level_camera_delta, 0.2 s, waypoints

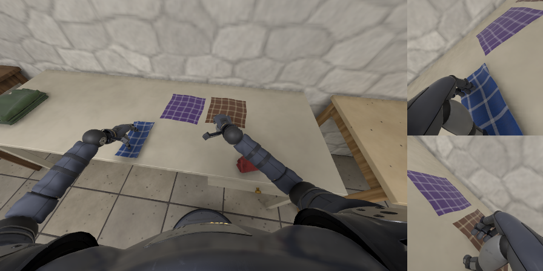R 71 576 461, -6 94 33, -16 -34 93, 40, tips 15 19 125, 21 74 126, 4 74 125, -13 74 121, -28 77 109. L -387 615 411, 1 99 11, -12 11 -99, 91, tips 15 6 125, 21 -101 125, 4 -100 126, -13 -102 122, -28 -102 104. Base. Head -5 55. Camera 1454, 0 82 57, 100 0 0

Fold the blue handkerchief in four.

R500500500500500500501t500500500i500500500m500500500r500500500l500500500 L495497479506501499495t500498500i500503500m500501500r500504500l500501501 B500500500
